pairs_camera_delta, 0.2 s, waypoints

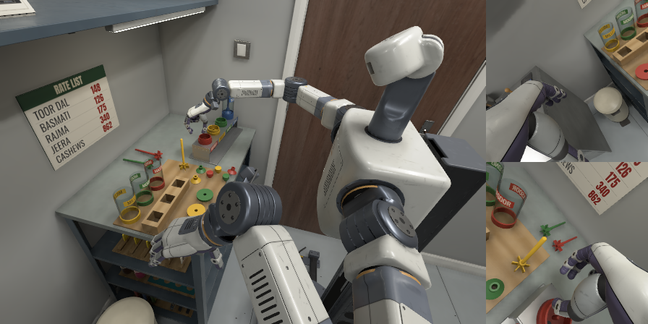R -211 -144 1092, -8 77 63, -100 -4 -8, 38, tips 15 18 125, 24 72 126, 6 72 125, -10 41 66, -21 39 60. L -103 188 478, -7 79 61, 97 20 -15, 96, tips 15 12 123, 21 -106 124, 4 -106 125, -13 -107 122, -28 -104 102. Base. Camera 1589, 7 -79 -61

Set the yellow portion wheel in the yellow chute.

R: position x=-29 y=+5 z=-43 rotation rx=-1.3 ry=+6.8 rz=+5.0 grip=-12 thumb thumb_x=+0 thumb_y=+9 thumb_z=+0 index index_x=+0 index_y=-5 index_z=+0 middle middle_x=+0 middle_y=-5 middle_z=+0 ring ring_x=+0 ring_y=+0 ring_z=+0 little little_x=+0 little_y=+0 little_z=+0 | L: position x=+0 y=+0 z=+0 rotation rx=+0.1 ry=+0.0 rz=+0.0 | base forward=+0 left=+0 turn_left=+0.0
